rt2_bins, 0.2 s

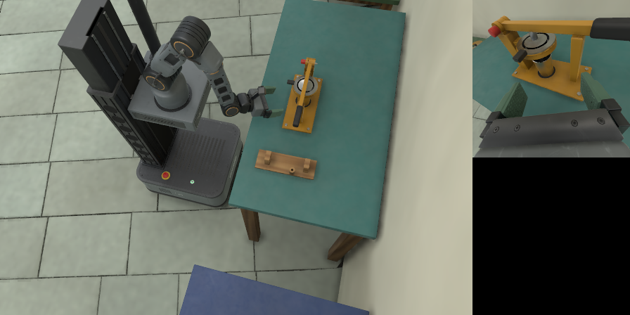R 479 42 112, 82 46 -34, 49 -87 0, 94. Base. Camera 652 -728 1416, -18 36 -92, 96 27 -9

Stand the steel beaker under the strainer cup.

0 128 124 130 128 128 131 1 128 128 128
